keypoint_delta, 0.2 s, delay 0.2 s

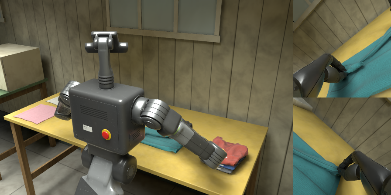R 199 856 1429, 11 96 26, 37 -28 88, 0, tips 16 45 123, 23 50 126, 7 48 124, -13 47 121, -28 49 109. L -86 866 1526, 21 91 35, -47 41 -78, 0, tips 16 -40 125, 22 -53 126, 5 -51 127, -13 -47 122, -28 -49 109. Base. Camera 905, -1 39 92, 100 2 0

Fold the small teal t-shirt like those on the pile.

R487517475509495522509491521t506538476i495474486m498490494r500500500l500500500 L500500500498502496502498504t506455473i496526487m500515492r500500500l500499500 B500500500
